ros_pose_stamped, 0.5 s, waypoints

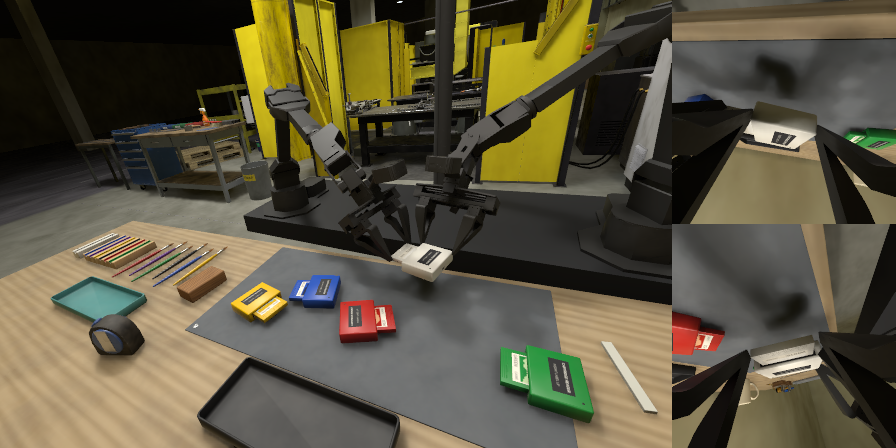R 359 57 931, 11 63 -77, -98 20 1, 66. L 333 125 936, 62 -15 -77, 23 97 -1, 59. Camera 830 245 1232, -74 -51 -43, -51 85 -13
right_pose: {position: {x: 0.3590, y: 0.0569, z: 0.9314}, orientation: {x: -0.594, y: 0.729, z: 0.222, w: 0.260}}
right_gripper: {position: 0.0658}
left_pose: {position: {x: 0.3329, y: 0.1249, z: 0.9356}, orientation: {x: 0.107, y: 0.934, z: -0.043, w: 0.337}}
left_gripper: {position: 0.0592}

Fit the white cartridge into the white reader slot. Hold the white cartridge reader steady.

right_pose: {position: {x: 0.3527, y: 0.0171, z: 0.9486}, orientation: {x: -0.597, y: 0.732, z: 0.210, w: 0.252}}
left_pose: {position: {x: 0.3528, y: 0.1266, z: 0.9350}, orientation: {x: 0.010, y: 0.940, z: -0.020, w: 0.340}}
left_gripper: {position: 0.0491}
